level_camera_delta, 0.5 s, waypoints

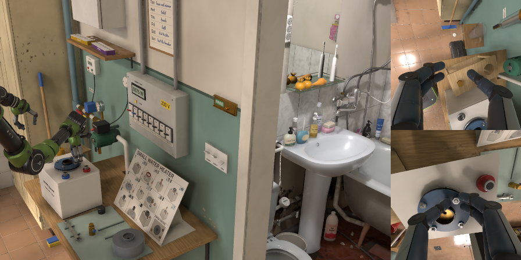R -564 969 1852, 1 100 -1, 55 -2 -84, 14, tips 0 -17 146, 12 14 147, -12 15 147. L -867 886 2090, 11 94 33, 91 -22 35, 42, tips 0 30 146, 12 -28 146, -12 -29 147. Base. Camera 1207, 0 40 92, 100 -1 0

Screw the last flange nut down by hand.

R499501500501381502487t500505500i500491500m500492500 L500500500500500500501t500500499i500500500m500500500 B500500500
